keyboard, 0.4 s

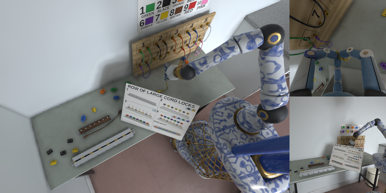R 174 807 529, -22 82 52, 47 56 -69, 7, tips 0 -10 131, 12 6 132, -10 6 132. Base. Camera 1016, 4 91 41, 100 -4 0

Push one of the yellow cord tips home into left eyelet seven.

> a19 f22 w36 i5 q5 l7 x7
